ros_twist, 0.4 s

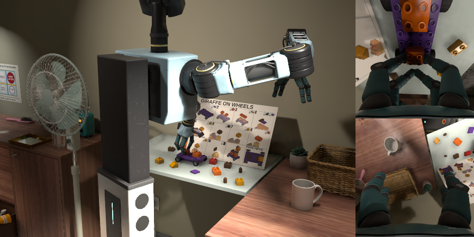R 490 -258 388, 0 0 -100, 0 100 0, 112, tips 19 -66 131, 19 66 131, -19 66 131, -19 -66 131. L 388 270 54, -5 24 -97, -95 -31 -3, 24, tips 18 20 130, 19 -20 131, -19 -5 130, -19 5 130. Base. Camera -842 -1188 721, 61 75 -26, 77 -64 0

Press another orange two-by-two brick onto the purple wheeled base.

right_twist: {linear: {x: 0.002, y: 0.000, z: -0.001}, angular: {x: 0.00, y: 0.00, z: 0.00}}
right_gripper: {position: 0.112}
right_thumb: {thumb_x: 0.000, thumb_y: 0.000, thumb_z: 0.000}
right_index: {index_x: 0.000, index_y: 0.000, index_z: 0.000}
right_middle: {middle_x: 0.000, middle_y: 0.000, middle_z: 0.000}
right_ring: {ring_x: 0.000, ring_y: 0.000, ring_z: 0.000}
left_twist: {linear: {x: 0.002, y: 0.000, z: 0.022}, angular: {x: 0.00, y: 0.00, z: 0.00}}
left_gripper: {position: 0.010}
left_thumb: {thumb_x: 0.000, thumb_y: 0.000, thumb_z: 0.000}
left_index: {index_x: 0.000, index_y: 0.000, index_z: 0.000}
left_middle: {middle_x: 0.000, middle_y: 0.000, middle_z: 0.000}
left_ring: {ring_x: 0.000, ring_y: 0.000, ring_z: 0.000}
cmd_vel: {linear: {x: 0.000, y: 0.000}, angular: {z: 0.000}}
